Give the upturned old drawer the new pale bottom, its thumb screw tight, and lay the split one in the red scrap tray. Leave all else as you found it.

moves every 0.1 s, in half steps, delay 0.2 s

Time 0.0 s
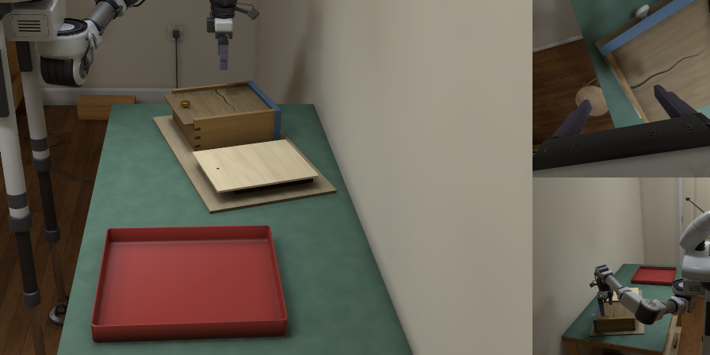C529 R477675738501600500511499401110e401639781

hold
B500499500
B500495500
B500489500
B500483500
B500478500
B500473500
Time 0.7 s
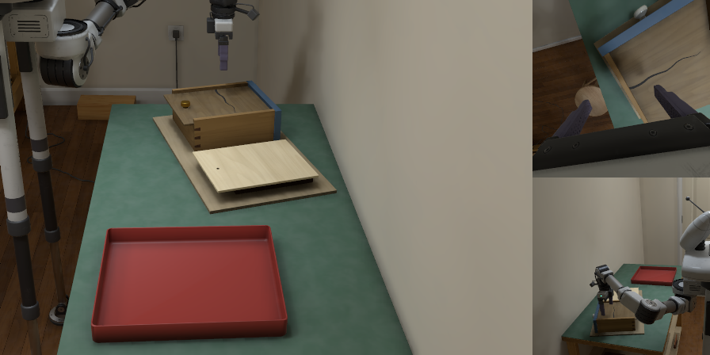C529 R478675735501600499511499401110e401639778

B500469500
B500465500
B500461501
B500458501
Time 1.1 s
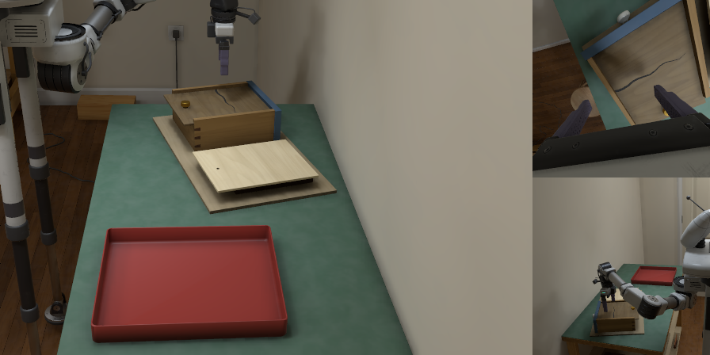C529 R479675726501600499511499401110e402639769

B500456501
B500455500
B499455500
B499455500
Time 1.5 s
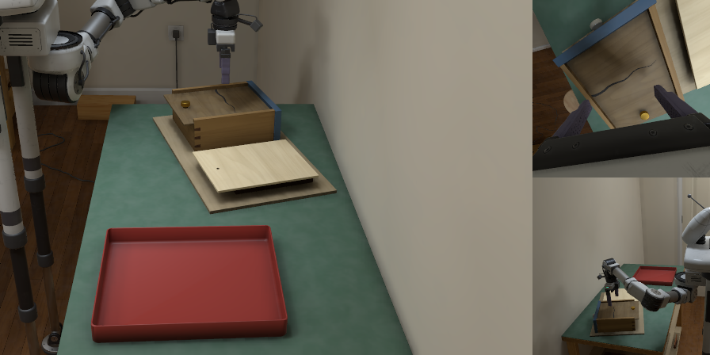C529 R480675710501600500511499401110e404639753

B500455500
B500456500
B500458500
B500461501
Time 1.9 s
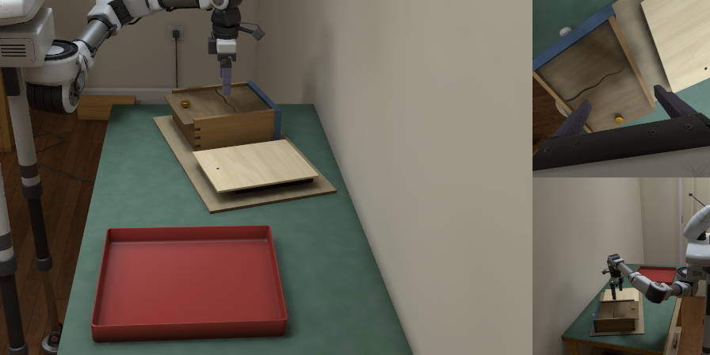C529 R482675691501600500511499401110e405639735

B500465501
B500469500
B500473500
B500478500
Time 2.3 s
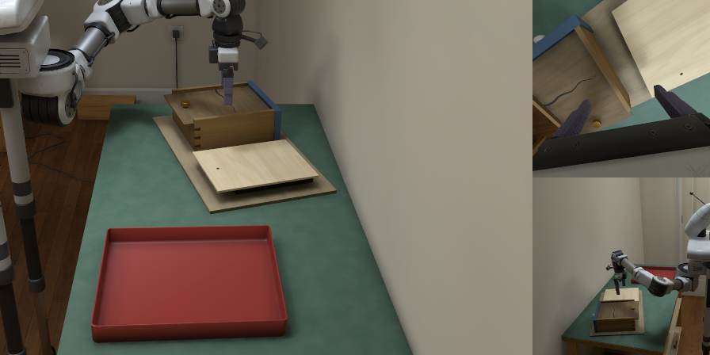C529 R484675676501600500511500401110e407639719

B500483500
B500489500
B500494500
B499497502
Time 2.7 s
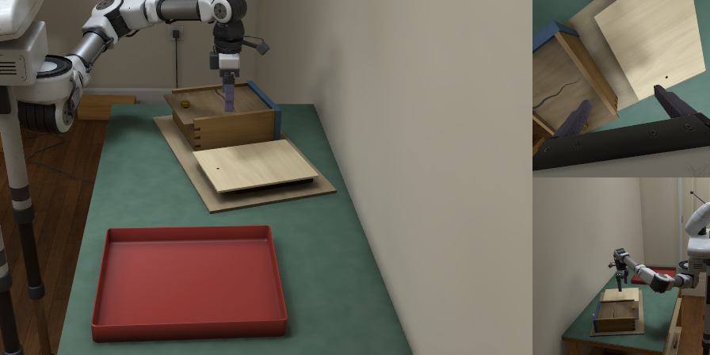C529 R485675666501600500511500401110e408639709

B496495506
B493490512
B489484518
B486478524
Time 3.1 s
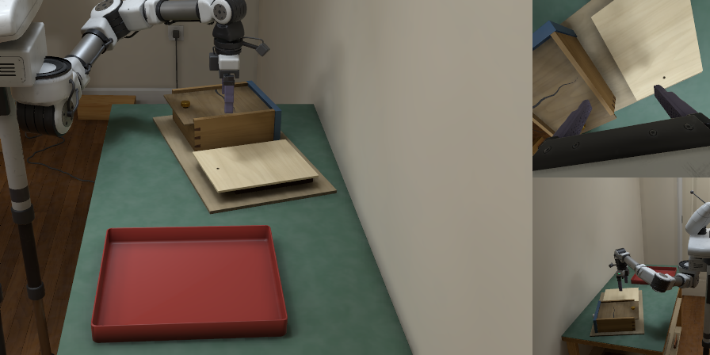C529 R484675665500600499512499401110e407639708

B483473530
B481469534
B478465539
B476462542
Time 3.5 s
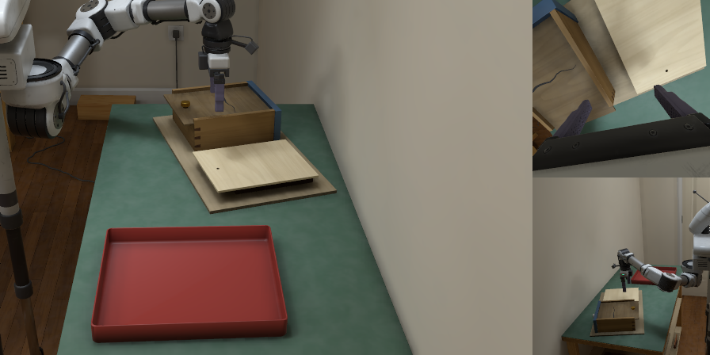C529 R477675667501600499518499402110e397639704

B474459546
B473456549
B472454551
B471453552
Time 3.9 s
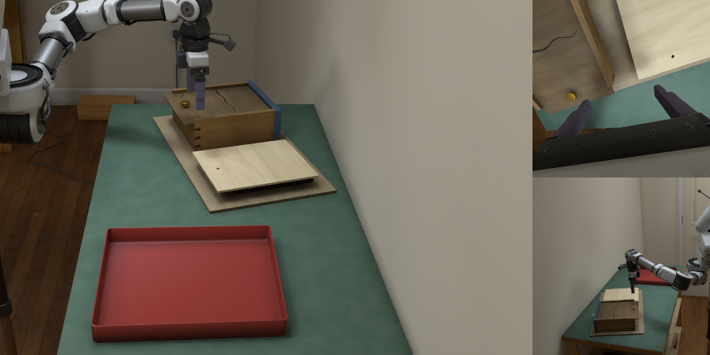C529 R461675668501600500531499405110e374639693

B471452553
B471452553
B472453552
B472455550
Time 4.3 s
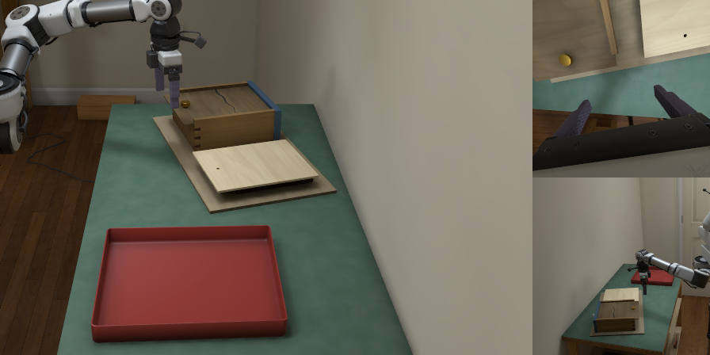C529 R445675667501600500543499410110e359639682

B473457548
B474459546
B477462542
B479466538
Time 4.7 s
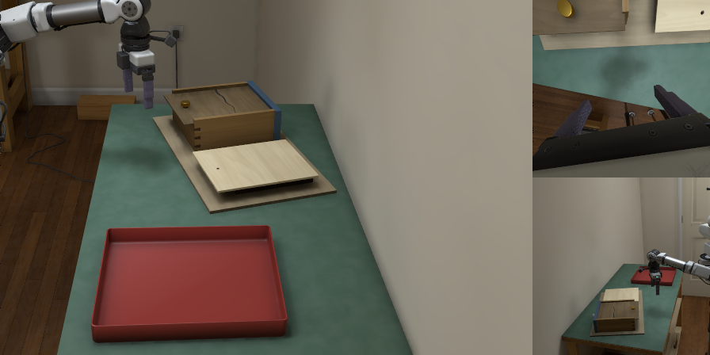C529 R428675664501600500556499417110e340639667

B481470533
B484475529
B487480523
B490485518
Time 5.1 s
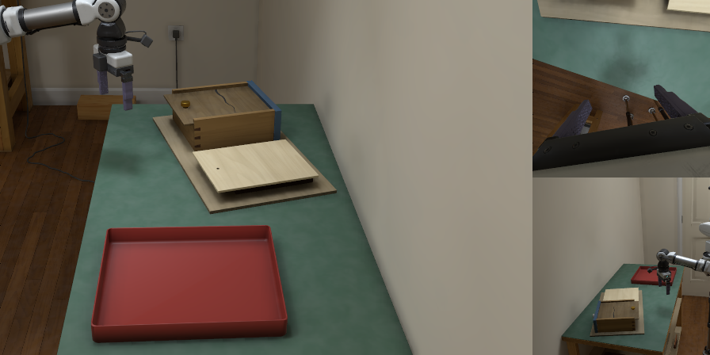C529 R416675660501600500564499424110e328639653

B493490512
B496495506
hold
hold
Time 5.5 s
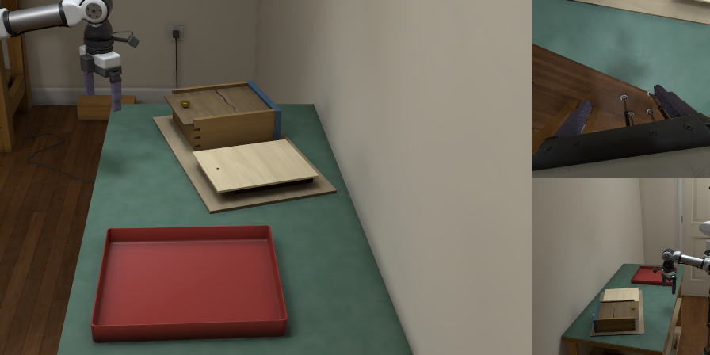C529 R410675657501600500569499427110e322639646

hold
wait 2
R500496500
R500486500e500486500
R500472500e500470500
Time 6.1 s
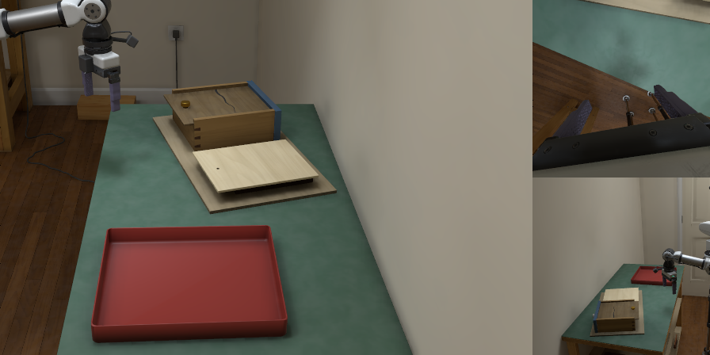C529 R409675657501600500569499427110e322639645

R500458500e500458500
R500450500e500454500
R500444500e501450498
R500448500e501452498
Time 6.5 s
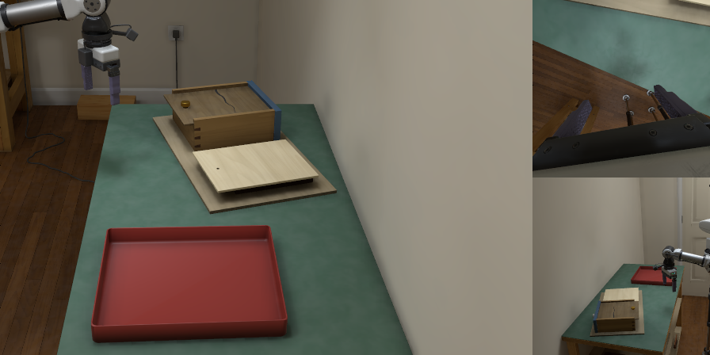C529 R409669657501600500569499427110e322634645

R500458500e500458500
R500460500e499460502
R500454500e500456500
R500454500e500456500
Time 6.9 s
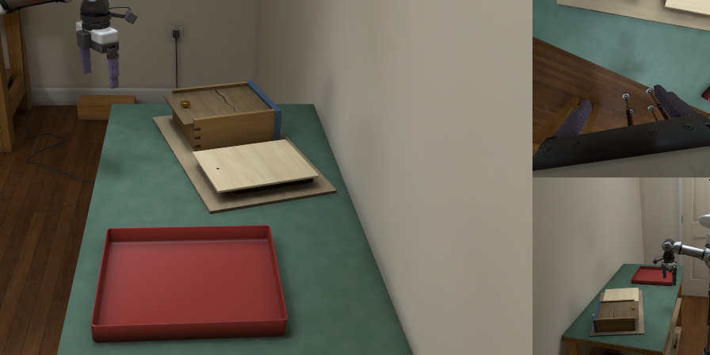C529 R409659657501600500569499427110e322624645

R500456500e500456500
R500458500e500456500
R500460500e500458500
R500460500e500458500
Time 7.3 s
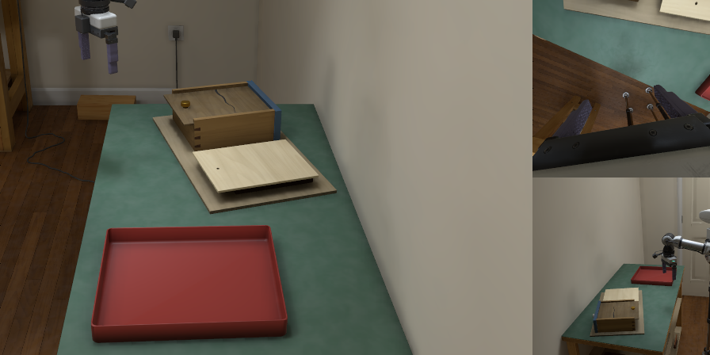C529 R409650657501600500569499427110e322615645

R500458500e500458500
R500458500e500458500
R500458500e500458500
R500458500e500458500
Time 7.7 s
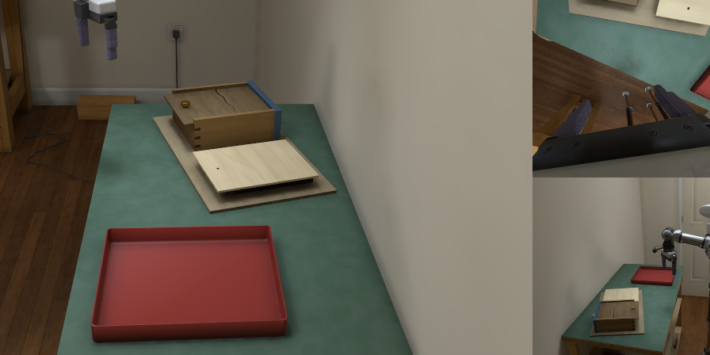C529 R409642657501600500569499427110e322607645

R500464500e499460502
R500474500e499466502
R500488500
hold
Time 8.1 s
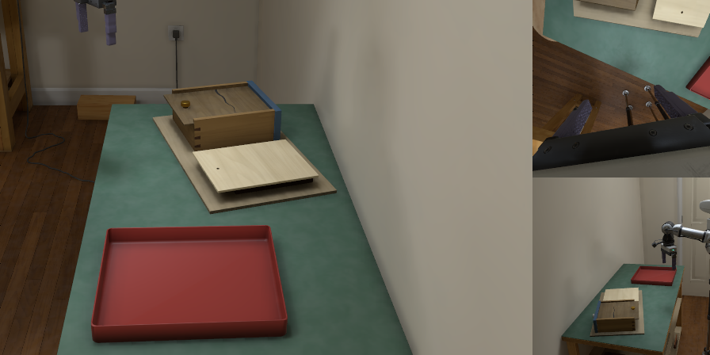C529 R409633657501600500569499427110e322598645

hold
hold
R500498500
hold
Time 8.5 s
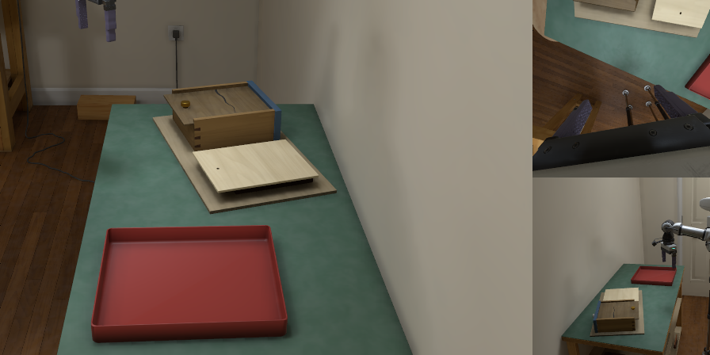C529 R409632657501600500569499427110e322596645

R506504506500500500460
R518520516500500500460
R535538531500498500460
R551554547
R562564556500498500460
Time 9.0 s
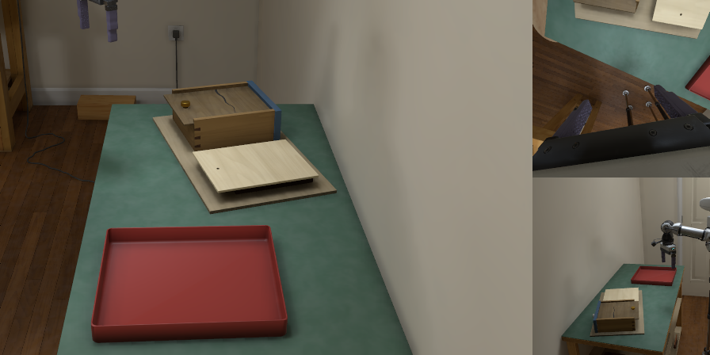C529 R411633658501600500569499427110e324597646

R565570558500498500460
R567572559502496501468
R567572562
R567572562
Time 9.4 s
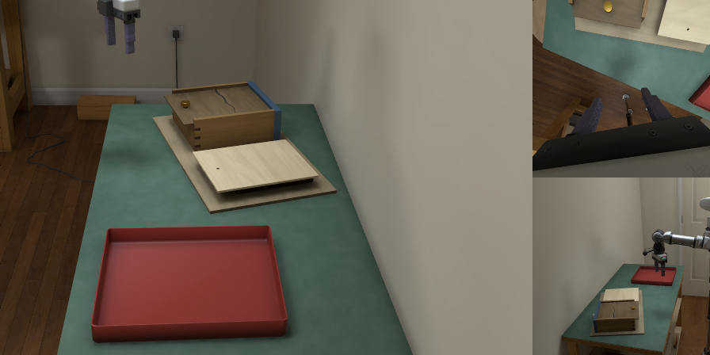C529 R424647670500600499570499429054e339604652

R567572562501498498500
R567572562501496498500
R567570562
R567570559503498499500
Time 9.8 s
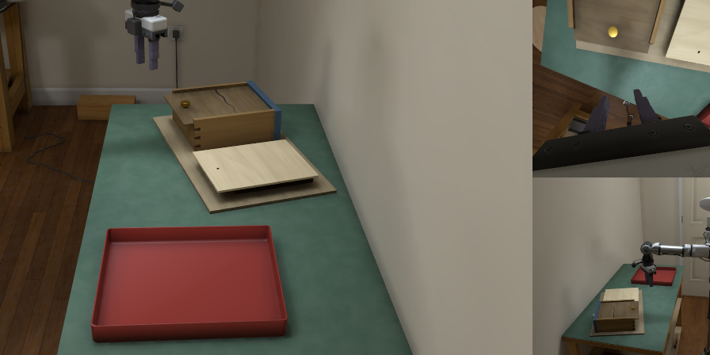C529 R436660681500600499571500430044e350610654

R563566557503498499500
R555558551503496499500
R540544537
R527528524
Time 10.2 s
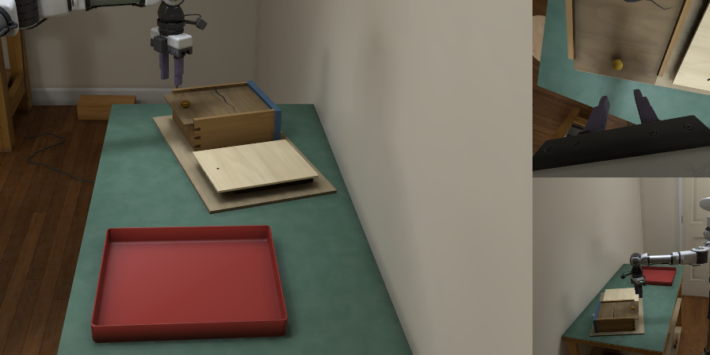C529 R449674693500600499573500431044e368618654

hold
hold
hold
hold
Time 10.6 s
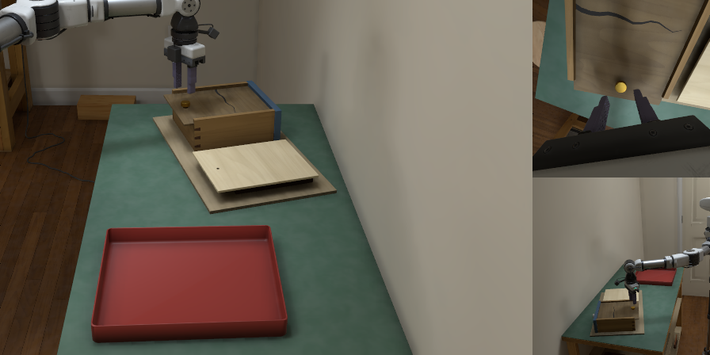C529 R455681698500600500573500432044e378622652

R503524502500508500500
R505548503500516500500
R503562502500518500500
R501554503500516500500
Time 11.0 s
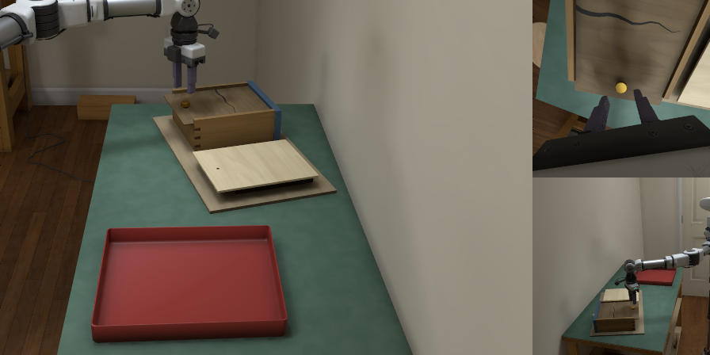C529 R455682699500600500572500431044e378622652

R499532502500510500500
R500512500
hold
hold
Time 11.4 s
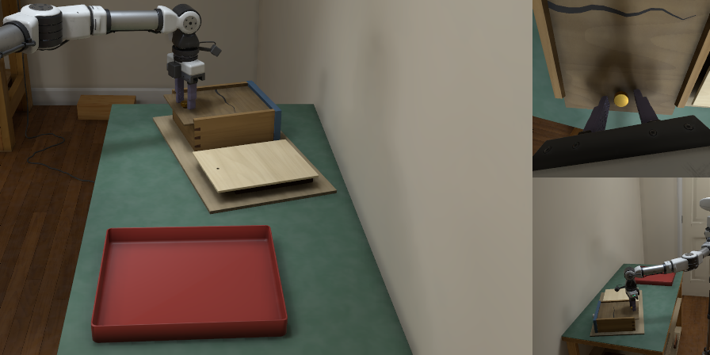C529 R456692699500600500564500423044e379628652

hold
R500500500500500500460
R500500500500500500460
R500500500500500500460
R500500500500500500463
hold
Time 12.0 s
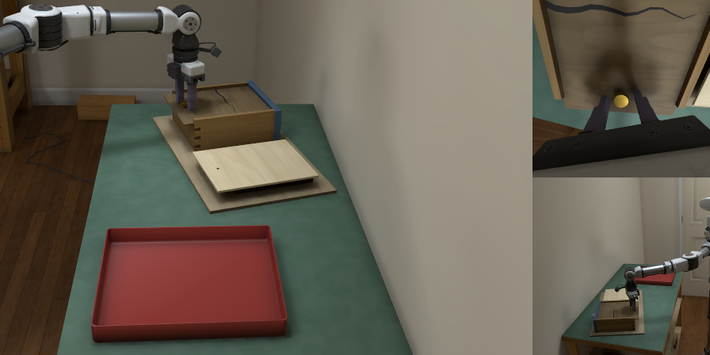C529 R456692699500600500564500423037e379628652

hold
R500500500500474500500
R500500500500426500500
R500500500501388498500
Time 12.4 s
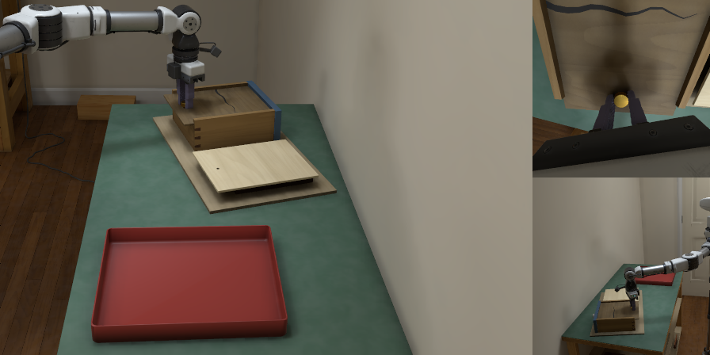C529 R456692699500600500565500424023e379628652

R500500500503374499500
R500500500503374499500
R500500500502372501500
R500500500500372500500
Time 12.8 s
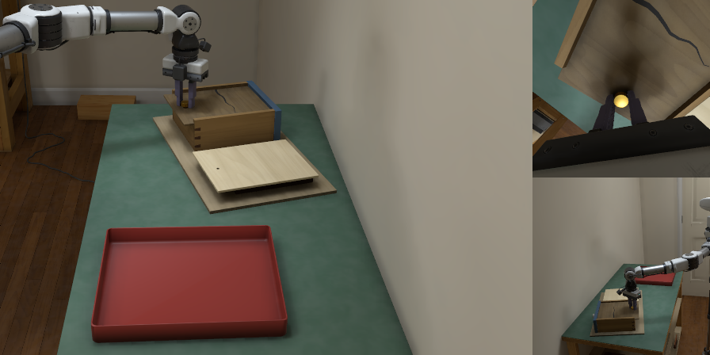C529 R456692699500600500598500479023e379627652

R500500500501372498500
R500500500503372499500
R500500500503372499500
R503500499503372499500
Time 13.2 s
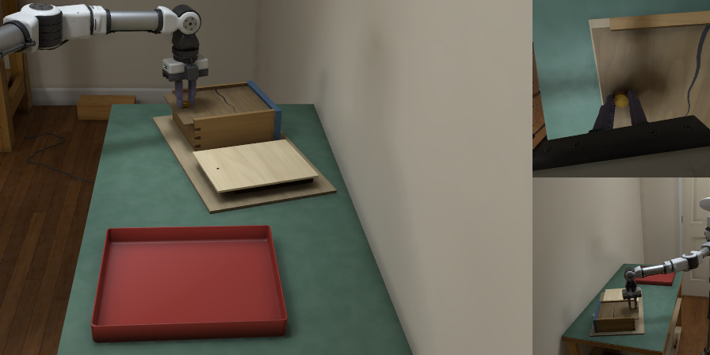C529 R456692699500600500578500563023e379627652

R502500501503374499500
R502500501503374499500
R502500501503372499500
R502500501503372499500
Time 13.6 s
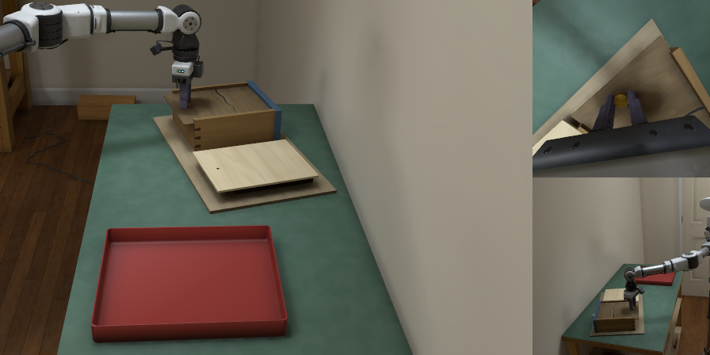C529 R456692699500600499500501600023e379627652

R502500501504372500500
R502500501504372500500
R502500501503372499500
R502500501503372499500
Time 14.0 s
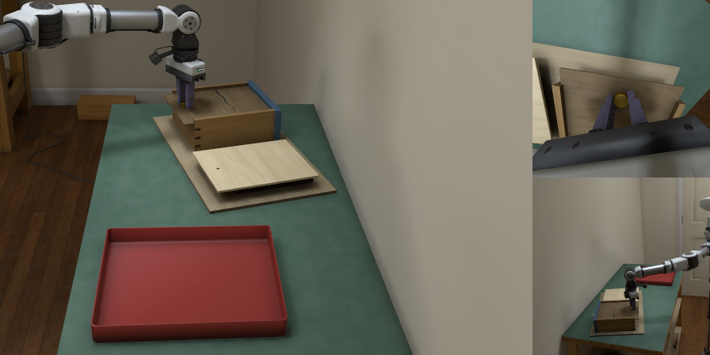C529 R456692699500600499422501563023e379626652

R502500501502372501500
R500500500502374501500
R500500500502374501500
R500500500502372501500
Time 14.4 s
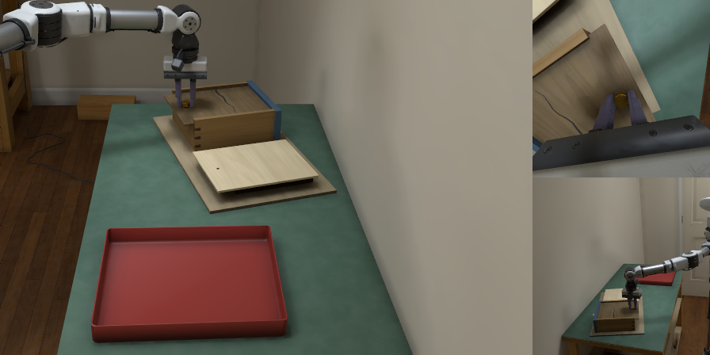C529 R456692699500600500402500479023e379626652

R500500500503372499500
R500500500503398499500
R500500500502446501500
hold
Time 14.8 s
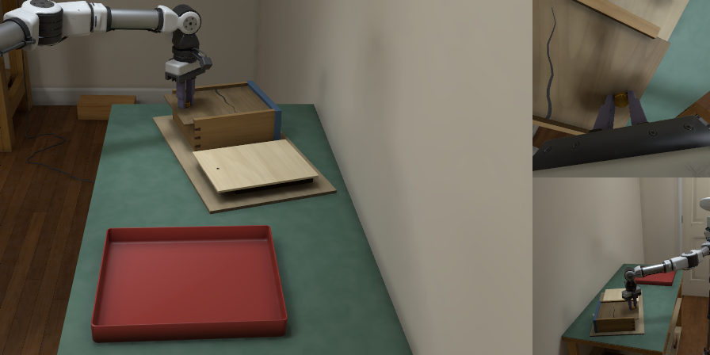C529 R456692699500600500455500411023e379625652

hold
R500500500500500500510
hold
hold
hold
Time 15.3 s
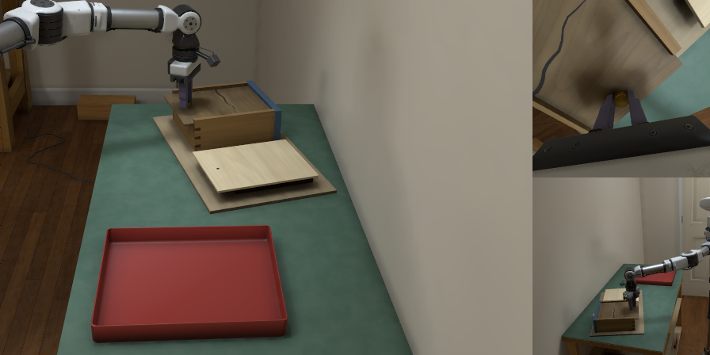C529 R456692699500600500478500403023e380625652

hold
hold
R500500500500508500500
R500500500500550500500
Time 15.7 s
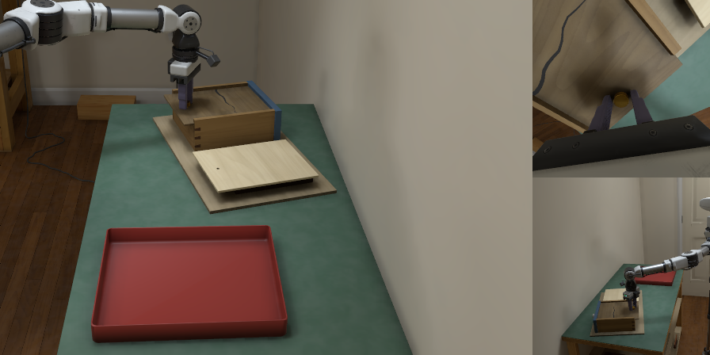C529 R456692699500600500478500403033e380625652

R500500500500596500500
R500500500498622499500
R500500500497626501500
R499500502499626502500
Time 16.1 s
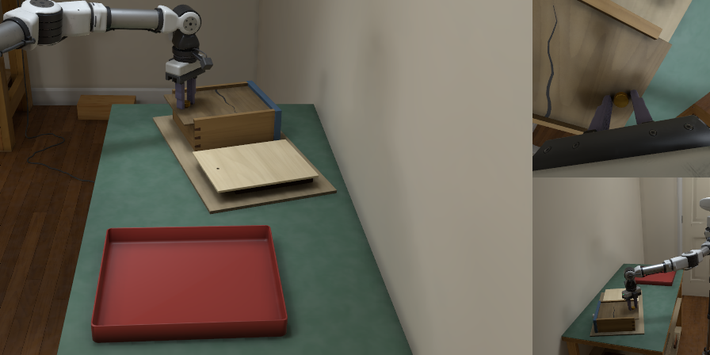C529 R456692699500600500430500429033e379625652

R500500500500628500500
R500500500498628499500
R500500500497628501500
R500500500499628502500
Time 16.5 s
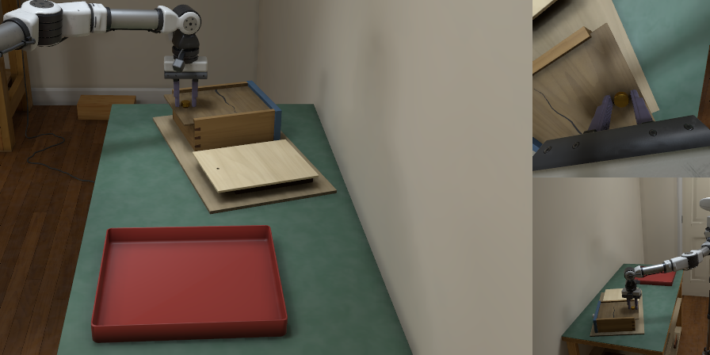C529 R456692699500600500400500509033e379625652

R500500500500628500500
R500500500498628499500
R500500500497626501500
R500500500499626502500
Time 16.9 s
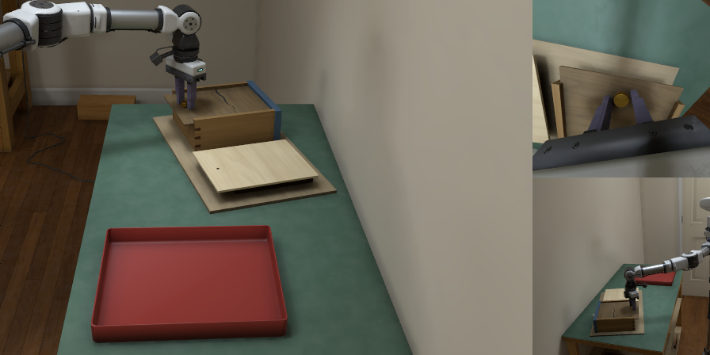C529 R456692699500600500436500577033e379626652

R500500500500628500500
R500500500498628499500
R500500500497628501500
R500500500499626502500
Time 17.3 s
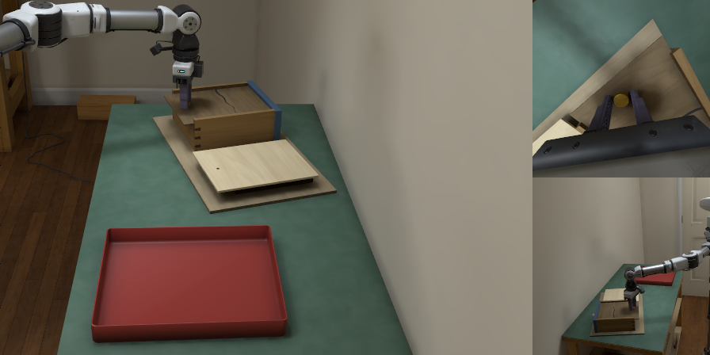C529 R456692699500600501520499598033e379626652

R500500500499628502500
R500500500499628502500
R500500500497628501500
R500500500497626501500
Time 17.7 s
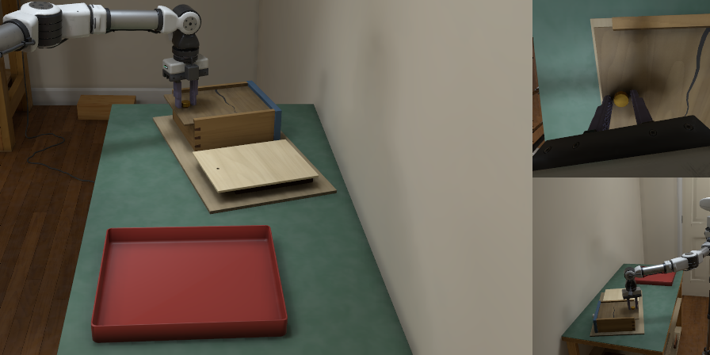C529 R456692699500600500589500546033e379626652

R500500500498626499500
R500500500500628500500
R500500500500620500500
R500500500499578502500
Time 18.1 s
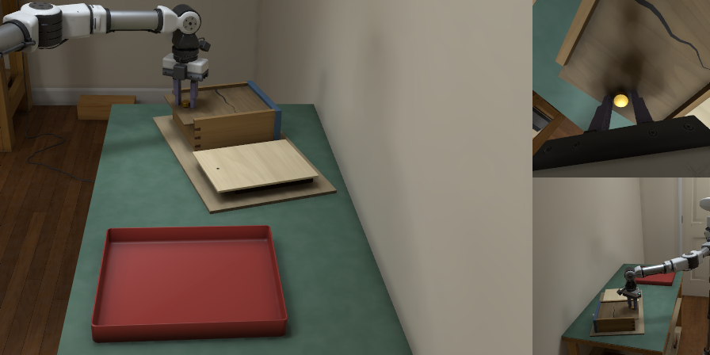C529 R456692699500600500592500460033e379627652

R500500500499532502500
hold
hold
R500500500500500500467
